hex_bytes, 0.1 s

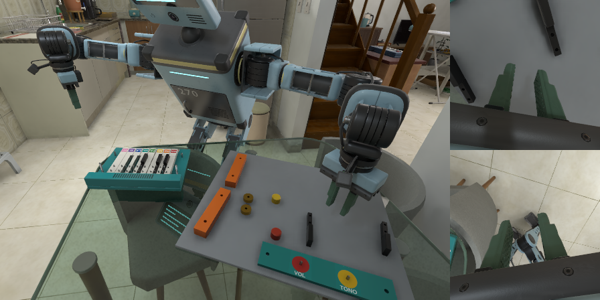R -547 343 816, 0 100 1, -61 0 79, 32. L 271 397 378, 0 100 1, -60 -1 80, 26. Base. Camera 479, 1 55 83, 100 -2 0

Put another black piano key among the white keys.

800800800800800800B5879A72E8067F180171FC4A800800800
